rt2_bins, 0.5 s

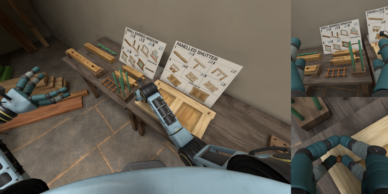R 540 -20 85, 51 14 -85, 26 -97 0, 0, tips 19 -6 130, 19 7 131, -19 10 132, -19 -12 131. L 436 317 361, 80 -60 -7, -60 -76 -25, 112, tips 19 66 131, 19 -66 131, -19 -66 131, -19 66 131. Base. Camera 123 -5 678, 56 -6 -83, -10 -100 0

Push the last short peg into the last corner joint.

0 128 128 119 128 128 128 255 128 128 128 128 128 128 128 128 128 128 128 128 128 128 128 128 128 128 0 128 128 128 128 128 128 128 128 128 128 128 128 128 128 128
